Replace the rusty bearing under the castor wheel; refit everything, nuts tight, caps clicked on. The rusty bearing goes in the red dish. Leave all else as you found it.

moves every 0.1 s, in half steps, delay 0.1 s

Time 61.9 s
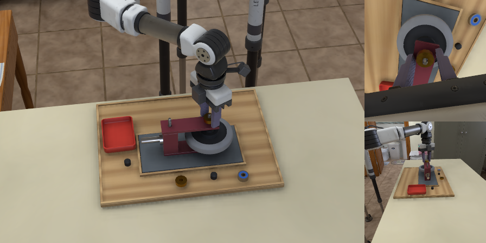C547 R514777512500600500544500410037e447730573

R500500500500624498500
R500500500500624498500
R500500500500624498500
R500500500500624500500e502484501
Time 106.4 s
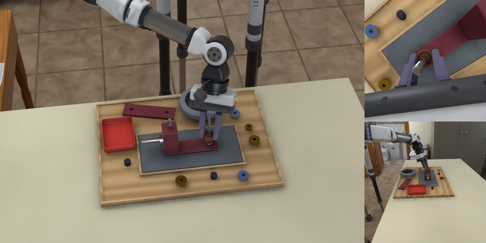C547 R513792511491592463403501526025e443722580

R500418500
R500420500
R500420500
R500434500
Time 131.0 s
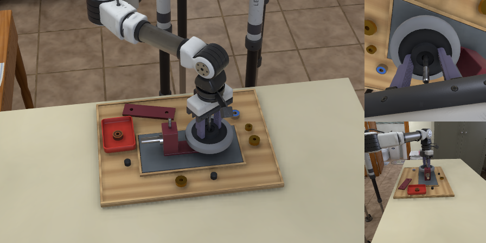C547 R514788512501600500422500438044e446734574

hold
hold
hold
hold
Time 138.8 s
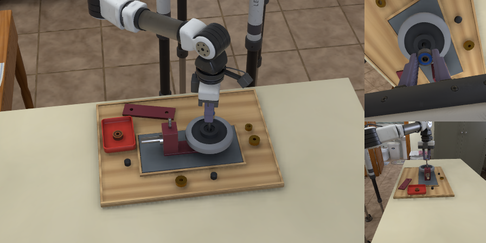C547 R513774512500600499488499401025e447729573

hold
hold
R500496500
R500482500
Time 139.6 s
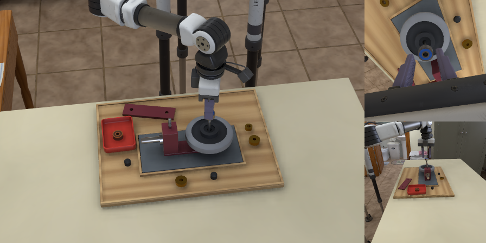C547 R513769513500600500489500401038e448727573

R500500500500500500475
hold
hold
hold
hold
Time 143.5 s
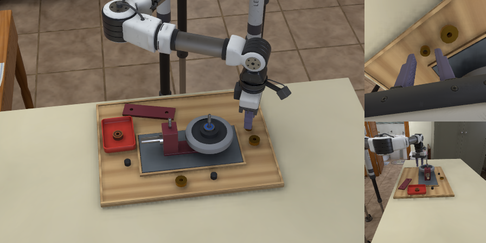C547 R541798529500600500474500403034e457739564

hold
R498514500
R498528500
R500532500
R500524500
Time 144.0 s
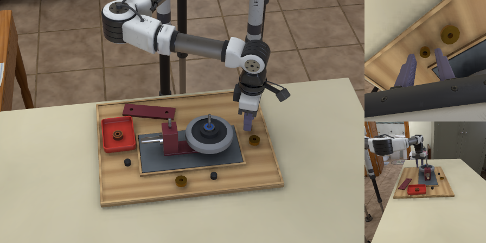C547 R541801530500600500474500403034e457740564

R500514500
hold
hold
R500500500500502500466
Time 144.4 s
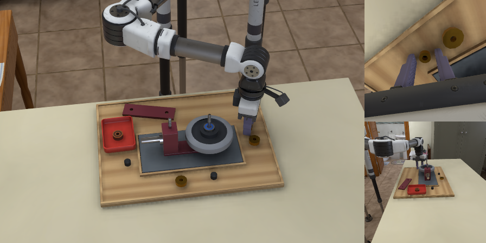C547 R541804530500600500474500403034e457742564

hold
hold
hold
hold
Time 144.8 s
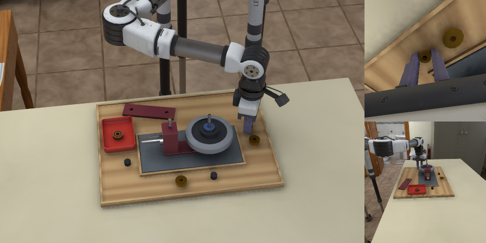C547 R541804530500600500473500404018e457742564

hold
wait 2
R500484500
R498464499
R488434493
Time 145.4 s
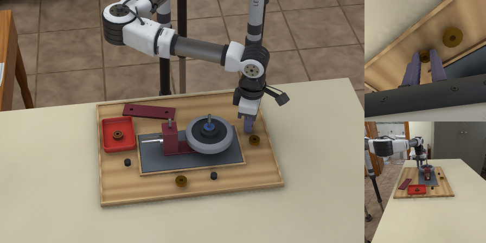C547 R541802529500600500473500404017e457742564

R473412484
R456398471
R439396461
R428402456
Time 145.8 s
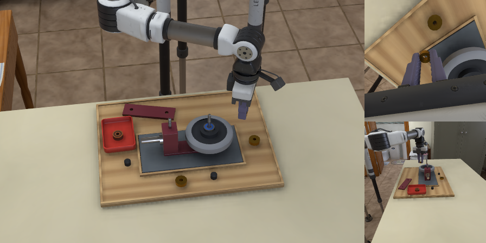C547 R535784526501600500474500404017e454733566

R421410453
R423422453
R430436455e491450523
R447460467e494454520
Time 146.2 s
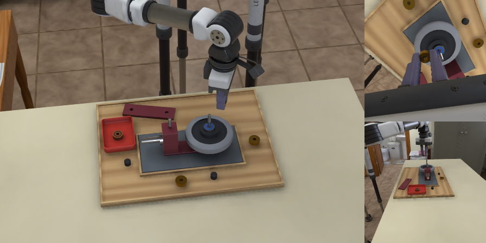C547 R519767516501600500474500404017e450725572

R464480478e495474514
R483494490
hold
hold
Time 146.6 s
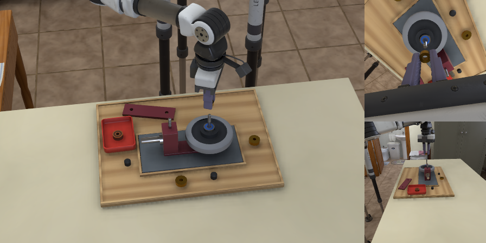C547 R513763512501600500474500403017e449720575

hold
hold
hold
R502500500
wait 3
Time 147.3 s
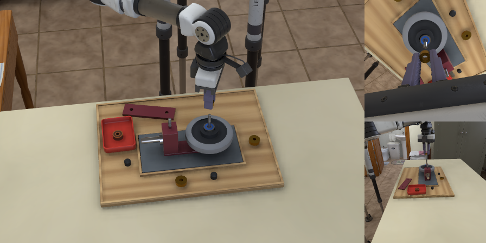C547 R513763512501600500474500404017e449720575

R500518500
R500534500
R498542500
R498538500
R500530500
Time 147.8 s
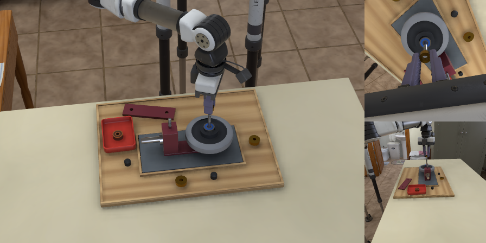C547 R513768512501600500474500404017e448722574

R502524500
R500514500
R500506500
hold
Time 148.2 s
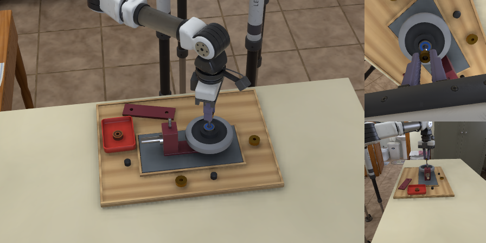C547 R513773512501600500474500404017e448724574

hold
R500514500
R500526500
R500532500
R500528500
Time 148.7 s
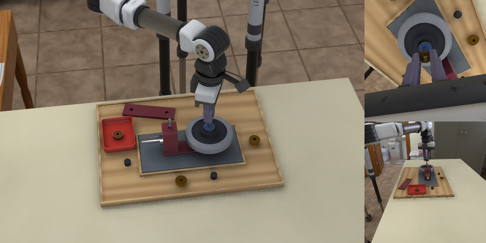C547 R513776512501600500474500404017e447726574

R500516502
hold
R500500500
hold
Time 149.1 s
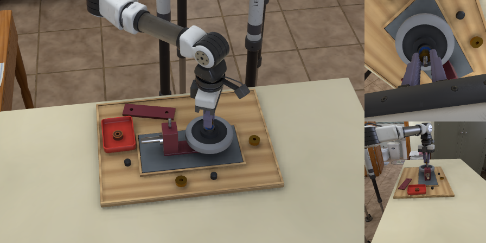C547 R513780512501600500474500404017e447727574

hold
R500508500
R500516500
R500520500
R500514500500500500516
R500508500
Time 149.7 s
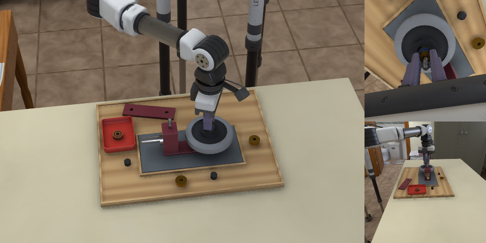C547 R513782512501600500474500404017e447729574

hold
hold
hold
hold
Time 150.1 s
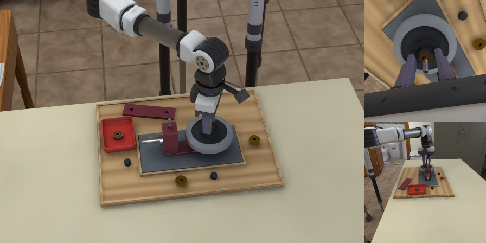C547 R513783512501600500474500404033e447729574

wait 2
R500484500
R499466502500500500524
R488450509500498500500
R472448521500496500500
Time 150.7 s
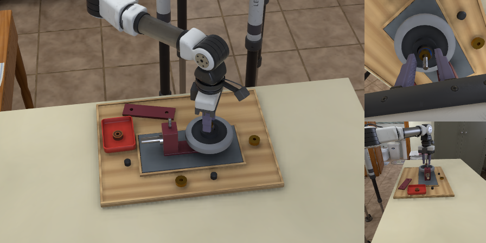C547 R513780512501600500474500404033e447728574

R446470542500494500500
R423500564502494500500
R407534576502494500500
R402552579500492500500
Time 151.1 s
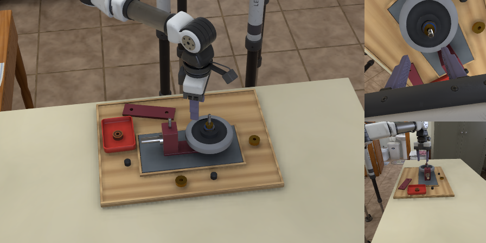C547 R504774520501600500477500403057e439725584

R404566579500492502500e438546610
R407570576502492501500e450548607
R417572567502494500500e461546602
R428568558502494500500e471544591
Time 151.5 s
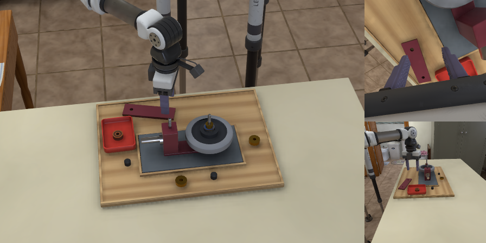C547 R484786536500600500482500402057e427733605

R449554543500494500500e483532568
R469538526500494500500
R486520512
hold
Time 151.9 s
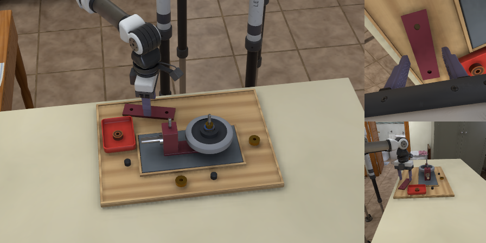C547 R473798545501600500486500401057e423740620

R500500500
hold
hold
R500516500
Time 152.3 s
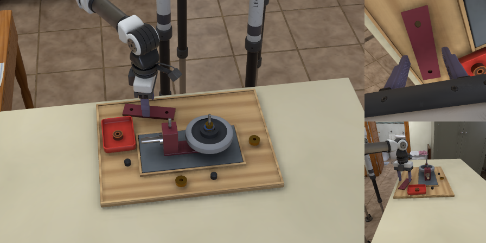C547 R473798545501600500487500401057e423740621

R502530501
R502534501
R500524500
R500512500
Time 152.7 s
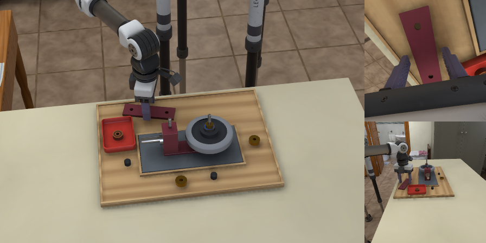C547 R473803545501600500487500401057e423743621

hold
hold
R500502500500500500460
R500502500500500500460
R500502500500500500460
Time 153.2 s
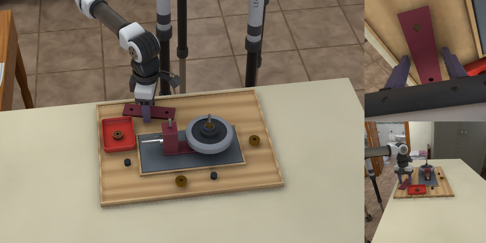C547 R473804545501600500487500401057e423743621

R500502498500500500460
R500502498500500500460
R500502498500500500490
R500502498500500500490
R500502500500500500490
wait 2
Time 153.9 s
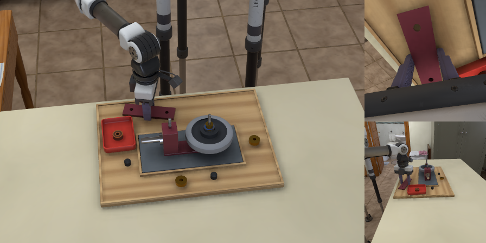C547 R473804545501600500487500401041e423743620

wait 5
R500490500
R501474496
R514444480500496500500
R528418464500492500500
R548400443500486502500
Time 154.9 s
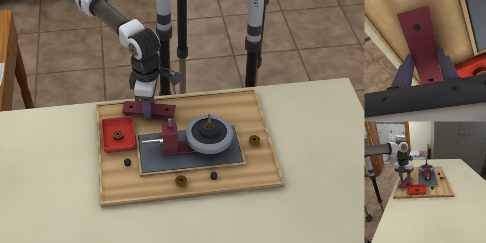C547 R474799544501600500487500401041e423741619

R558396426500484500500
R568400416500482500500
R571406411498482500500
R575418410498482500500
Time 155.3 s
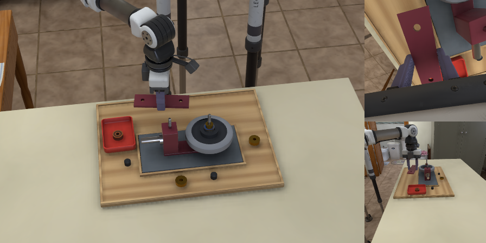C547 R485779530501600501498501400041e429730601

R572436413498484500500
R557474431500486500500
R540508451498488500500
R519522475
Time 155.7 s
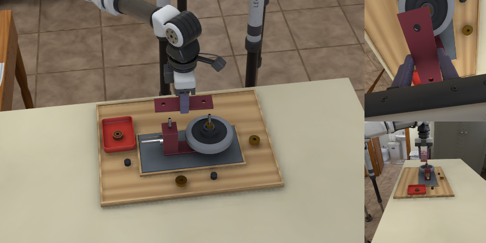C547 R499766514500600501510501400041e441723582

R506518490
R500510500
hold
hold
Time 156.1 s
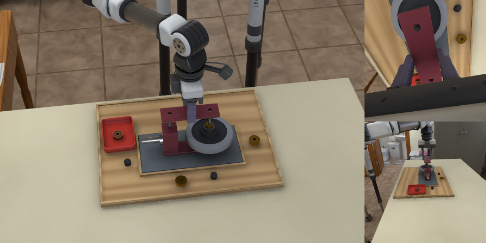C547 R501770511500600500513500401041e443724579

hold
hold
hold
R498498500
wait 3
R500504498500498500500
R500508498
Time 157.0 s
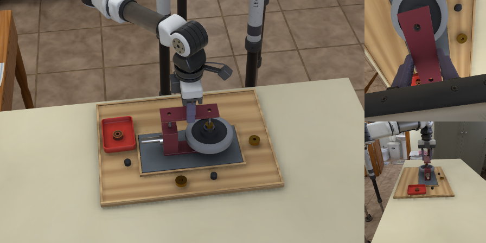C547 R501770511500600500512500401041e443724580

R500514498
R500520500
R500526500
R500530502
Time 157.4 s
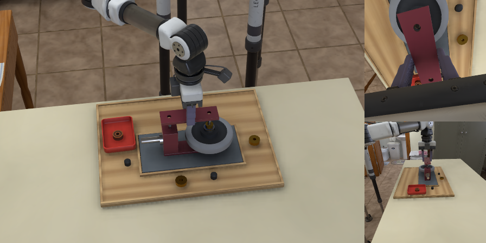C547 R501773511500600500513500401041e443726579

R500530502
R500526500
R500520500
R500516500
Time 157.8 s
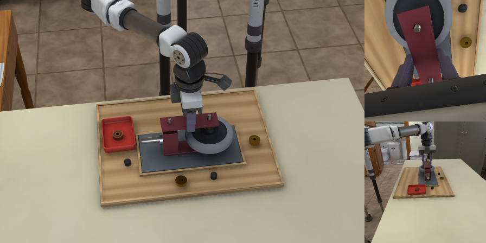C547 R501779511500600500513500401041e442729579

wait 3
R500500500500500500517
R500498500
hold
hold
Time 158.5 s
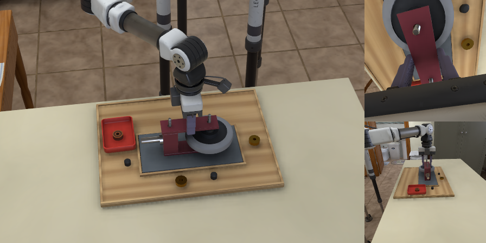C547 R501781511500600500513500401041e442730579

hold
hold
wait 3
R500486500
R504472501500498500482
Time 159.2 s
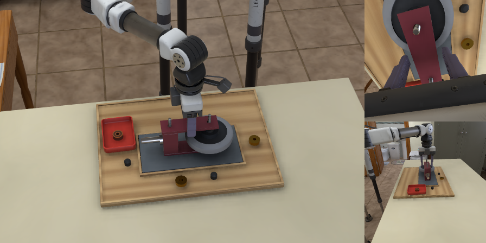C547 R501781511500600500513500401058e442729579

R530462503500494500500
R563464507500488500500
R604482514500482500500
R630504518500478500500
